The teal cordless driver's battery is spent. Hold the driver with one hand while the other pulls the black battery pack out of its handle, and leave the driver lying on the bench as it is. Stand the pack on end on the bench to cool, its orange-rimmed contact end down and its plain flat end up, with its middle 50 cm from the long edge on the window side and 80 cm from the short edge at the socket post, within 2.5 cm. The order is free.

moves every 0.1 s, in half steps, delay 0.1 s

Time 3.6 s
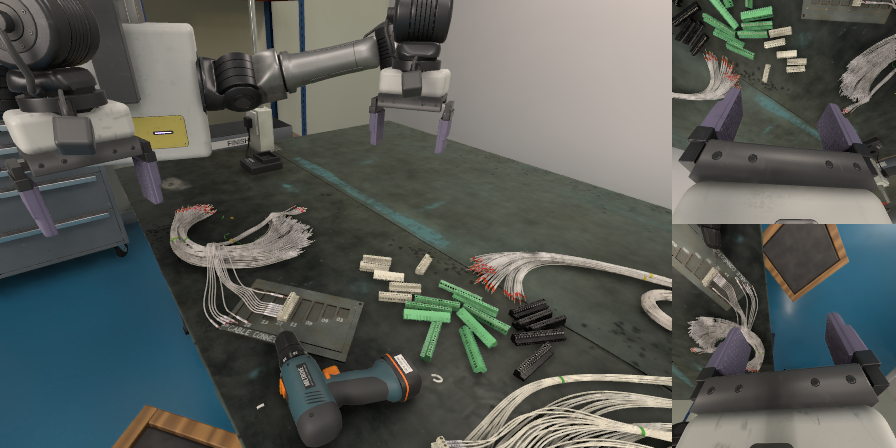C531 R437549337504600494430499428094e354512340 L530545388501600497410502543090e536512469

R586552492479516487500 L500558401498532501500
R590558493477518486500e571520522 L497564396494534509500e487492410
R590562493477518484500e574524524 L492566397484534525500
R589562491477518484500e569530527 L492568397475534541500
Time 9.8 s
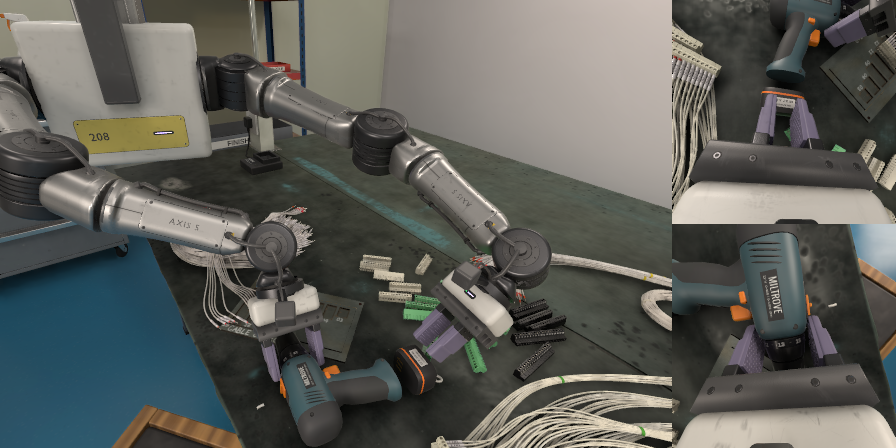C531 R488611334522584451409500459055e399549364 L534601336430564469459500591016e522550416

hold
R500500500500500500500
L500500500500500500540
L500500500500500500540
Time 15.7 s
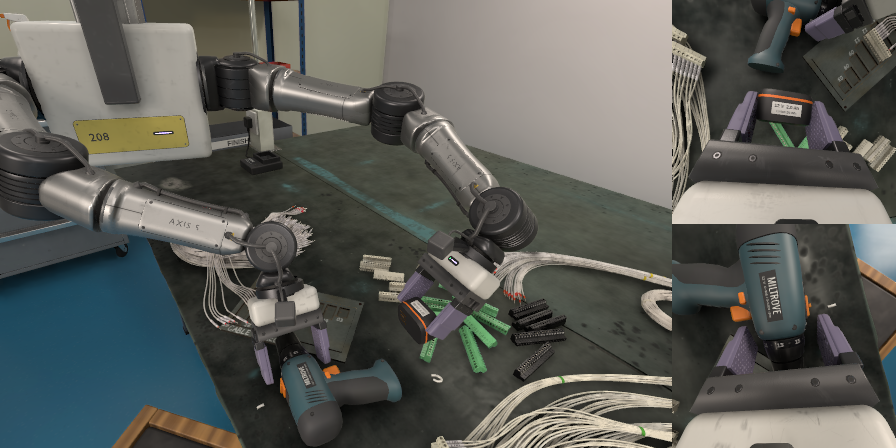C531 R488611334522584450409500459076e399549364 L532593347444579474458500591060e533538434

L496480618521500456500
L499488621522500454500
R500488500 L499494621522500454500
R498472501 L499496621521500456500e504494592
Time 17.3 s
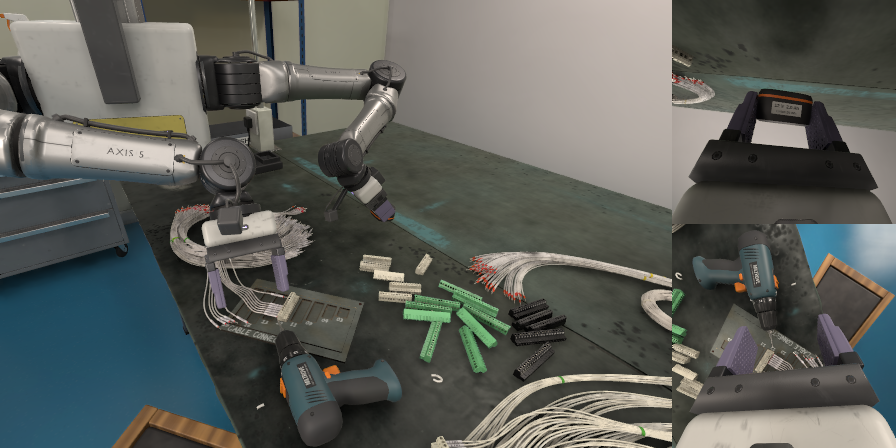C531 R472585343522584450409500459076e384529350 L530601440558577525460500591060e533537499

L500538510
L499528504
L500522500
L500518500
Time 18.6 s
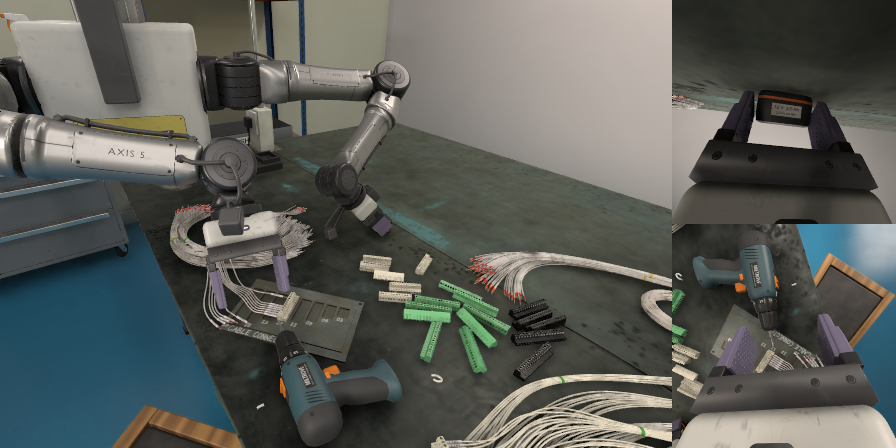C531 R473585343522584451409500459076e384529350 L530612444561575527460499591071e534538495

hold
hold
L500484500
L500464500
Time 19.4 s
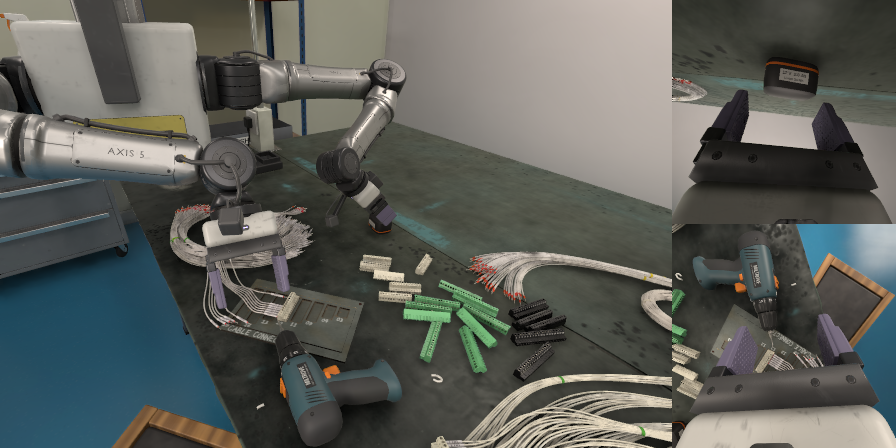C531 R473585343522584451409500459076e384529350 L531601442561575527460500591080e532537500

L544464455
L541482459
L527494474
L511498488
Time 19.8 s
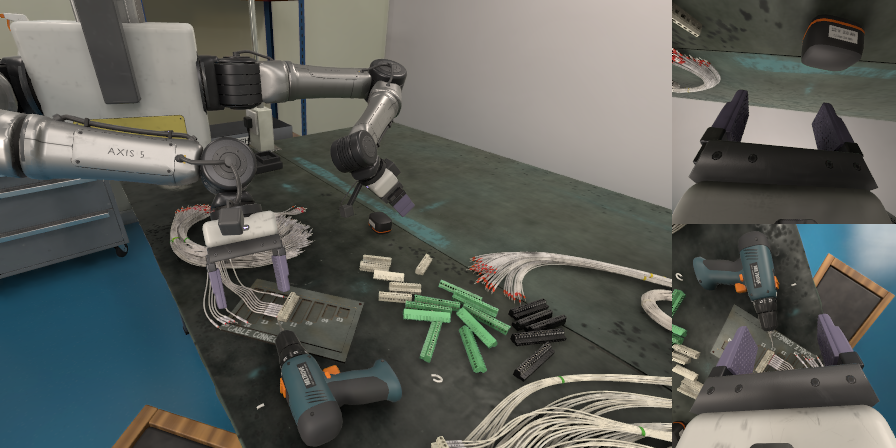C531 R473584343522584450409500459076e384529350 L539592434561575527460499591080e533536498

L502500499
hold
hold
hold
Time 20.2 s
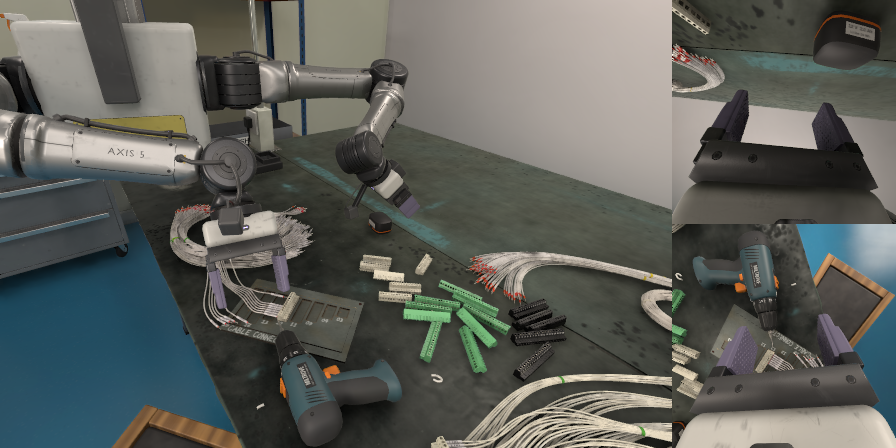C531 R473585343522584450409500459076e384529350 L541592433561575527460500591080e534536496

hold
hold
hold
hold
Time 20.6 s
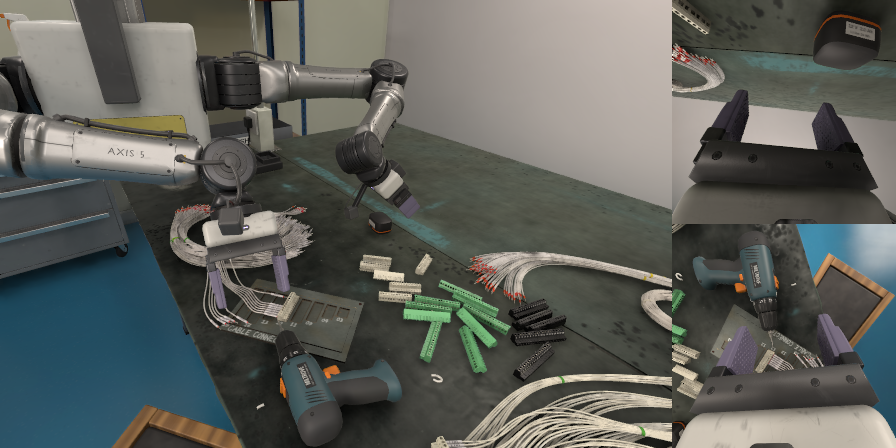C531 R473585343522584450409500459076e384529350 L541592433561575527460500591080e534536497

hold
hold
hold
hold
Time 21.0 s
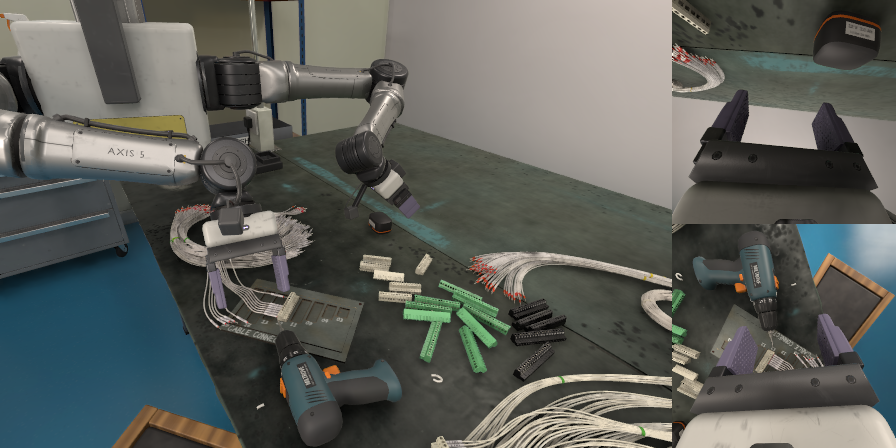C531 R473585343522584450409500459076e384529350 L541592433561575527460500591080e534536497

done
